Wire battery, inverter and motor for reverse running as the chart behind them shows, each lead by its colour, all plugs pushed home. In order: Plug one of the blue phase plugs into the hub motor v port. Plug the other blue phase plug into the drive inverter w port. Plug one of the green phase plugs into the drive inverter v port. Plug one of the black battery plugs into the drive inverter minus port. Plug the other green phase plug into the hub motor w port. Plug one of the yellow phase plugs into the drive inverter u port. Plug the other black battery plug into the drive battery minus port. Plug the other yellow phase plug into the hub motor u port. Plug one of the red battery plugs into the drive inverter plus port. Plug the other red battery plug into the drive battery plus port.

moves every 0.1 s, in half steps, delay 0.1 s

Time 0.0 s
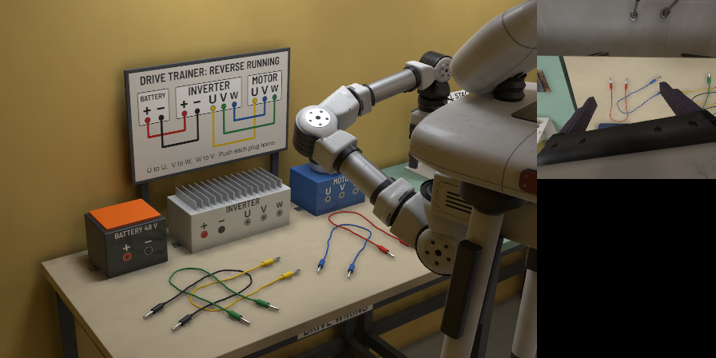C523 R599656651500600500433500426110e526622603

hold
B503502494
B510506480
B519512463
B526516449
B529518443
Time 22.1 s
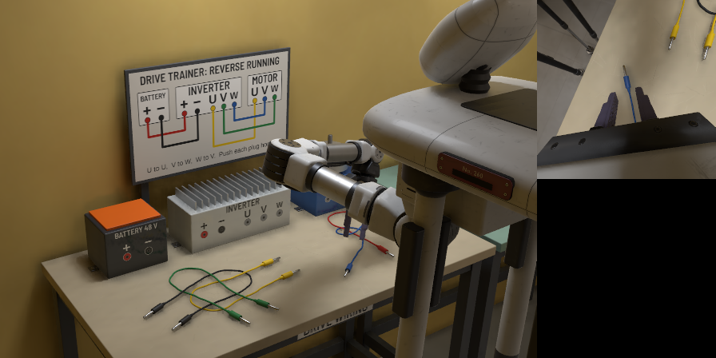C523 R559714659482587453406500535032e511645619

R499516493
R496534485
R491552476498500499500
R489562474e491524492
R491560475
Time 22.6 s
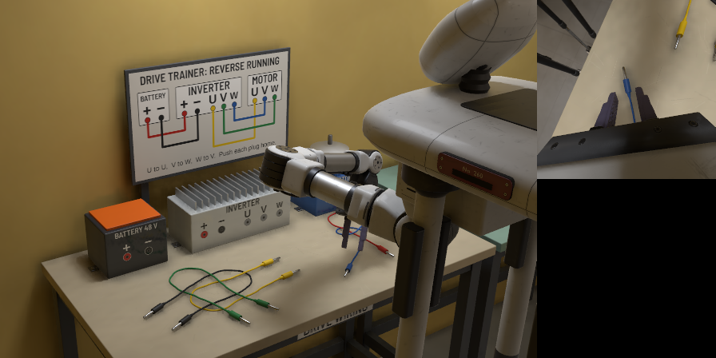C523 R557724654483586453406500535032e509650617

R493546482
R495530487
R497520492
hold
hold
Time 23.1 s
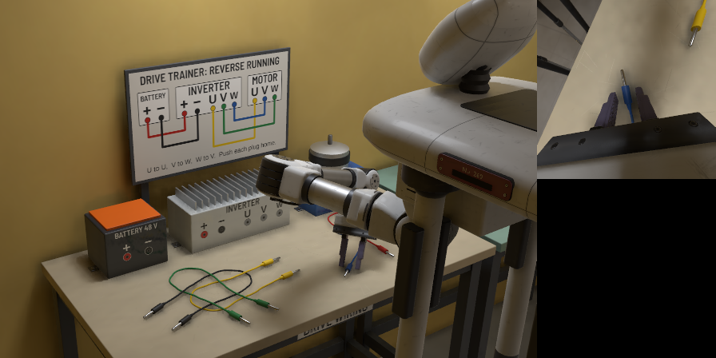C523 R556732651483586453406500535032e508653615

R500500500500500500468
hold
hold
hold
hold
hold
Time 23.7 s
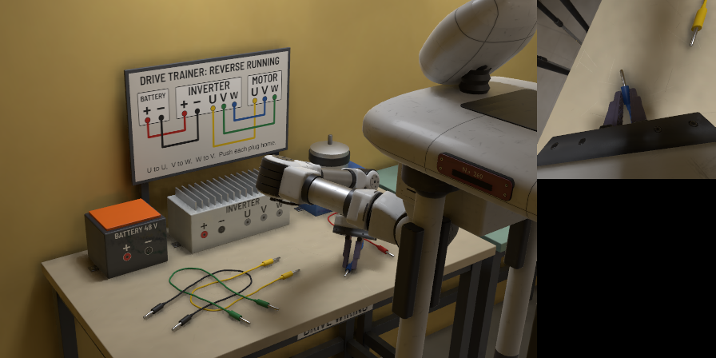C523 R556732651483586453406500534012e508653615

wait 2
R500482500
R499462502500496500500
R498438506500486500500
R494426508500474500500
R490430513500456500500
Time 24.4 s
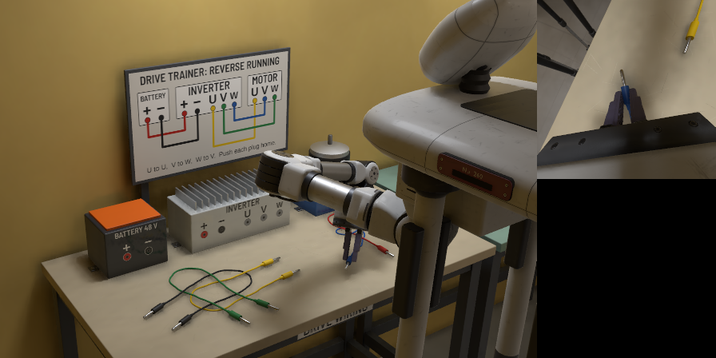C523 R556724652485587452405500530012e507649614

R488448519499442502500
R486470522497434501500
R485486524498430499500
R485496526500428500500
R486500529502430501500e481500468
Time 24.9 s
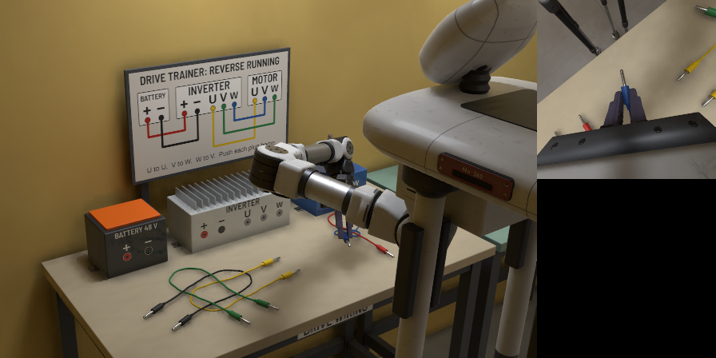C523 R553712657511586450402500478012e503645607

R486500529500430500500e482496466
R484500528500428500500
R484500528500430500500
R483500530500430500500
R483500530502430501500
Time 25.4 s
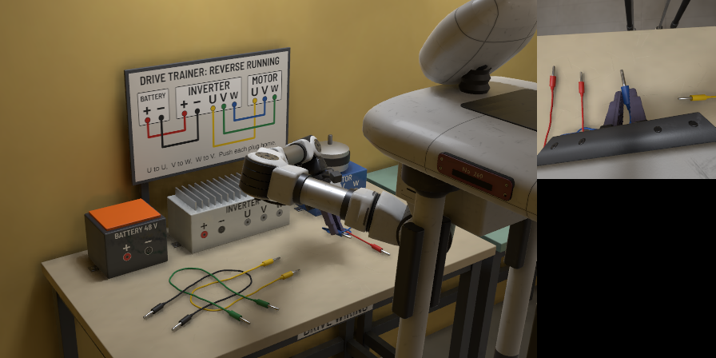C523 R548712665541586470442499419012e497646596

R483500530502430501500
R482500532500430500500e485488454
R480500531501430498500e488480456
R480500531502428501500
R479500528500428500500
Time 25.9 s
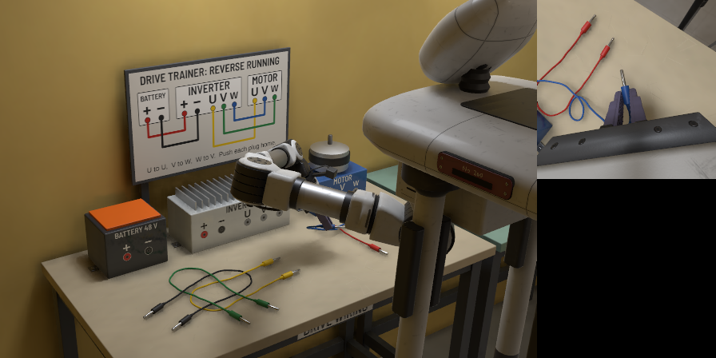C523 R543712673550586498497500400012e494643587

R479498530500430500500
R479500530500430500500
R479500530500430500500
R477500529500430500500
R475500528500430500500e518442499
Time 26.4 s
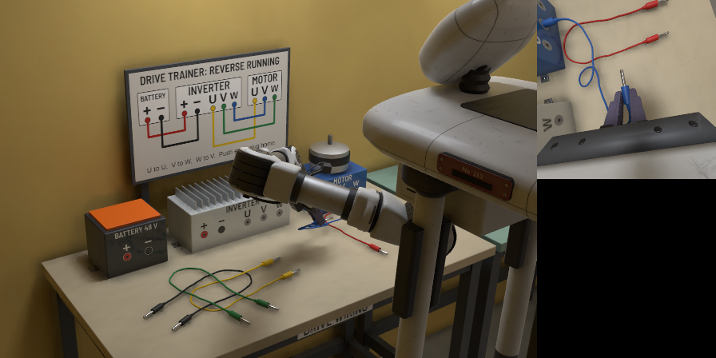C523 R537712681541587529559500420012e494634579

R476500527500428500500e517454505
R476500527500428500500e519460512
R476498527500430500500e521464522
R476500527500428500500e515480526
R475500528499428502500e505510530
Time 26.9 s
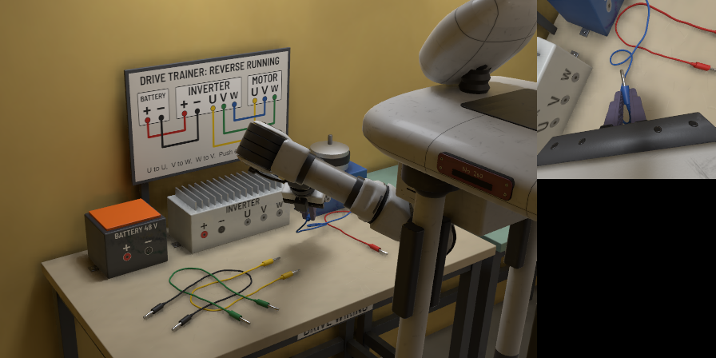C523 R530712689511586549598500478012e500621583

R473500528499428502500e494538530
R473500528500428500500e489552530
R475508524500432500500e498544540
R477520523500442500500
R481530520499456502500
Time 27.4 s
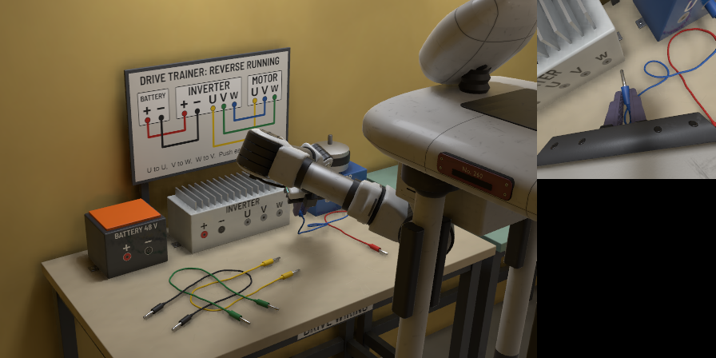C523 R523713695482587547593500536012e499630590

R483536519499472502500
R490530513500486500500
R495518507
R497508501
hold
